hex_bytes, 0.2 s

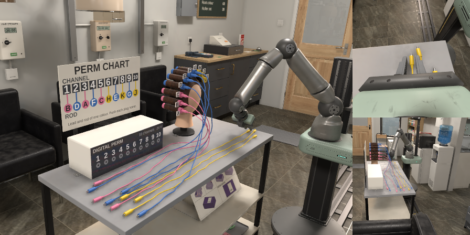R 418 599 1646, 46 71 54, 77 -1 -64, 22. Base. Camera 1429, 1 32 95, 100 -4 0

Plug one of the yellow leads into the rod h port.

7CB7FD85F800800800CDB800800800
